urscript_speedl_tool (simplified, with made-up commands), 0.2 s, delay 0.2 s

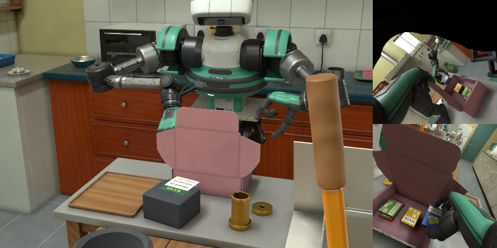R -12 545 1358, 32 94 -10, -33 1 -94, 37, tips 15 11 124, 15 81 126, 6 45 62, -10 43 56, -22 42 51. L 218 416 1215, -50 84 20, 56 49 -67, 38, tips 15 -10 125, 15 -83 126, 6 -43 74, -10 -40 66, -21 -39 60. Base. Camera 655, 0 32 95, 100 1 0

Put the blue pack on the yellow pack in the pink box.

right: speedl(in_tool([0.025, 0.004, 0.159, 0.00, 0.00, 0.00]), a=5)
right: rq_move(198)
right: set_thumb([0.000, 0.000, 0.000])
right: set_index([0.000, 0.000, 0.000])
right: set_middle([0.000, 0.000, 0.000])
right: set_ring([0.000, 0.000, 0.000])
right: set_little([0.000, 0.000, 0.000])
left: speedl(in_tool([0.000, 0.000, 0.000, 0.00, 0.00, 0.00]), a=5)
left: rq_move(153)
left: set_thumb([0.000, 0.000, 0.000])
left: set_index([0.000, 0.000, 0.000])
left: set_middle([0.000, 0.000, 0.000])
left: set_ring([0.000, 0.000, 0.000])
left: set_little([0.000, 0.000, 0.000])
set_base([0.000, 0.000, 0.00])
